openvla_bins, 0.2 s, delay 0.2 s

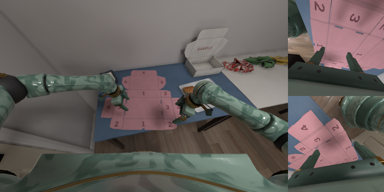R 181 91 538, -28 51 81, -32 75 -58, 110. L -109 49 608, 35 54 77, -1 -82 58, 70. Base. Head 0 55. Camera 653, 0 -57 -82

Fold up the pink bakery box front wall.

117 133 132 129 117 118 255 128 128 128 128 128 128 162 128 128 128 128 128
